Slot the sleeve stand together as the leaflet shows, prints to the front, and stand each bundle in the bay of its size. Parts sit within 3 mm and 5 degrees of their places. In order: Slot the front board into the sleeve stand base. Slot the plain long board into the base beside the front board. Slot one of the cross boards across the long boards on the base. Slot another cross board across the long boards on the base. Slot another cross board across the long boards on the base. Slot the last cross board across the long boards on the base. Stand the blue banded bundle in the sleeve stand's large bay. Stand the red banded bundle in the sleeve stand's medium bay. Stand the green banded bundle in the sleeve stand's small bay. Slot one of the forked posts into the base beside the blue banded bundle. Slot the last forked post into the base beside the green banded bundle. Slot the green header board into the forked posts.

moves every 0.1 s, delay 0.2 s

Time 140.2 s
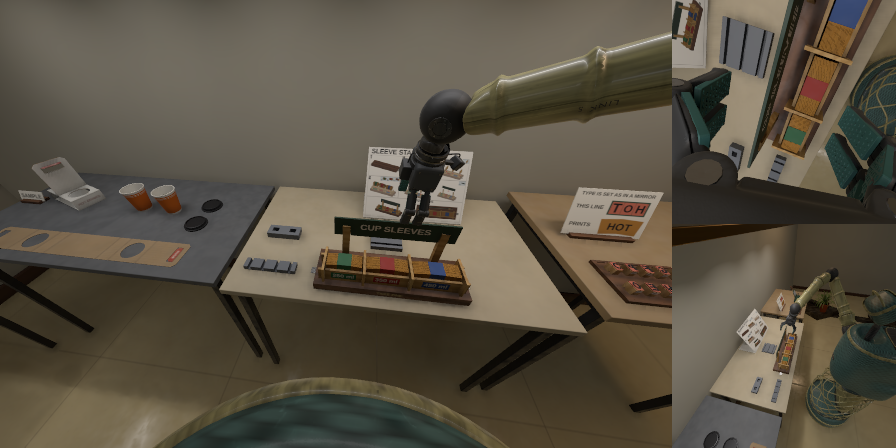C541 R552584370499597522487522403100e641489285

hold
hold
hold
hold
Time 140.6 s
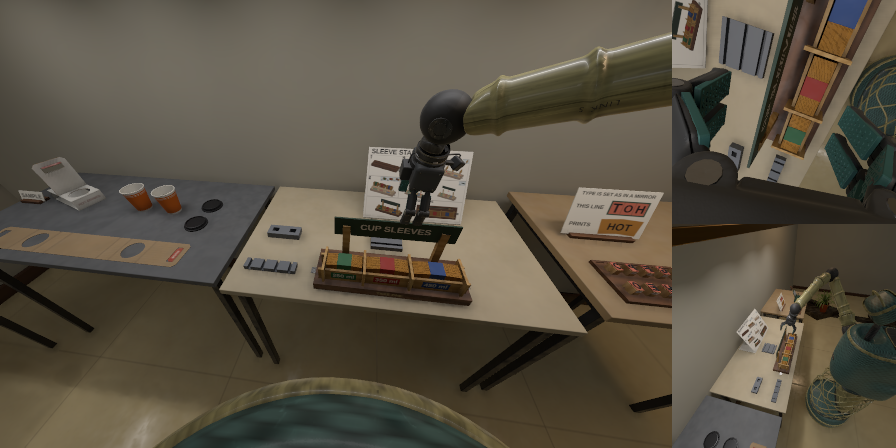C541 R552584369499597522487522403100e641489285

hold
hold
hold
hold
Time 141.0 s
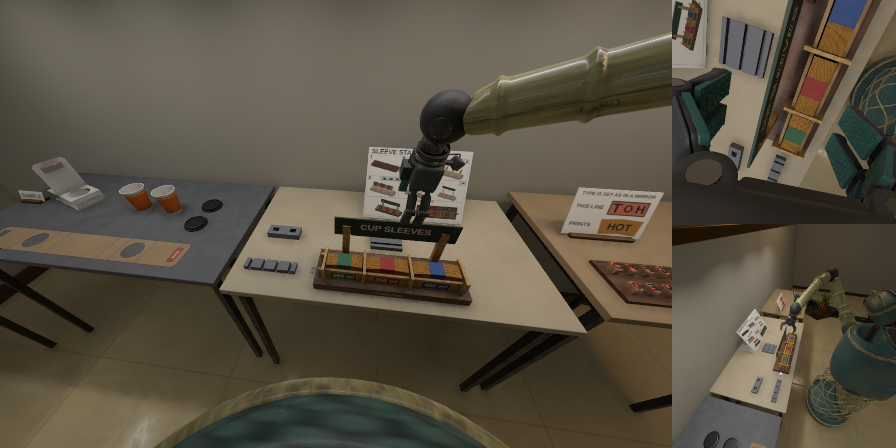C541 R552584369499597522487522403100e641489285

done
